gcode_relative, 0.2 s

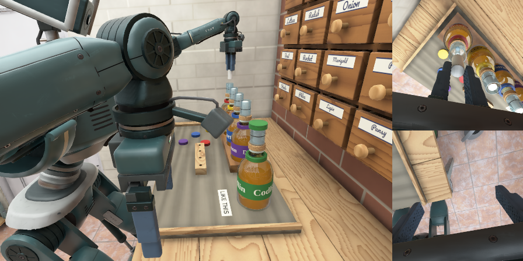R 310 -318 234, 0 0 -100, 0 -100 0, 110. L 533 501 334, 0 2 -100, 51 -86 -2, 20. Base. Camera 371 -546 443, -2 93 -38, 100 0 -5

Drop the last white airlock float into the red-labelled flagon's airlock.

T2 G91 G1 X-0.7 Y-0.9 Z-12.0 A0.0 B0.0 C0.0 S18.1
